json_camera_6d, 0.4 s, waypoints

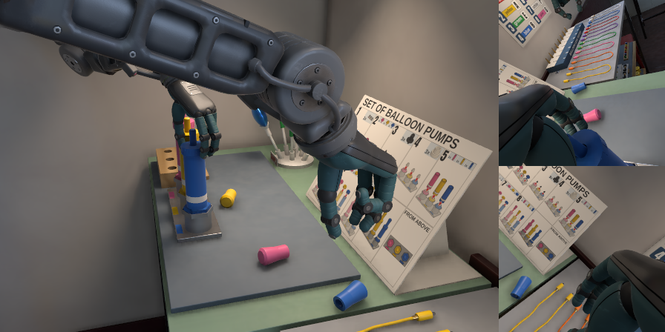R 123 70 542, 0 92 39, 85 -20 48, 26, tips 15 26 125, 24 67 126, 6 68 125, -10 40 66. L -115 -39 906, 1 92 38, -76 -24 61, 58, tips 15 -10 124, 24 -83 125, 6 -84 125, -10 -40 66. Base. Camera 1285, -1 -92 -38
{"right": {"position": [0.123, 0.070, 0.542], "rotation": [-0.519, -0.330, 0.789, 0.855, -0.202, 0.478], "gripper": 0.026, "thumb": [0.015, 0.026, 0.125], "index": [0.024, 0.067, 0.126], "middle": [0.006, 0.068, 0.125], "ring": [-0.010, 0.040, 0.066]}, "left": {"position": [-0.115, -0.039, 0.906], "rotation": [-0.652, 0.292, -0.699, -0.758, -0.244, 0.605], "gripper": 0.058, "thumb": [0.015, -0.010, 0.124], "index": [0.024, -0.083, 0.125], "middle": [0.006, -0.084, 0.125], "ring": [-0.010, -0.040, 0.066]}, "base": [0.000, 0.000, 0.000]}

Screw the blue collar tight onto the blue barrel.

{"right": {"position": [0.123, 0.071, 0.542], "rotation": [-0.518, -0.325, 0.791, 0.855, -0.203, 0.477], "gripper": 0.026, "thumb": [0.015, 0.026, 0.125], "index": [0.024, 0.068, 0.126], "middle": [0.006, 0.068, 0.125], "ring": [-0.010, 0.040, 0.066]}, "left": {"position": [-0.114, -0.039, 0.905], "rotation": [0.020, 0.379, -0.925, -1.000, 0.023, -0.013], "gripper": 0.058, "thumb": [0.015, -0.010, 0.124], "index": [0.024, -0.083, 0.125], "middle": [0.006, -0.083, 0.125], "ring": [-0.010, -0.040, 0.065]}, "base": [0.000, 0.000, 0.000]}
